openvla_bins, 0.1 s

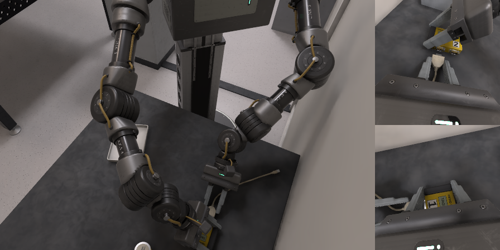R 71 322 765, 60 63 49, -36 76 -54, 64. L 75 248 819, -29 96 4, -94 -29 20, 30. Base. Camera 1687, 0 -58 -82

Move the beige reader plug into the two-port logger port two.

128 128 128 128 128 128 126 128 127 128 128 128 128 0 128 128 128
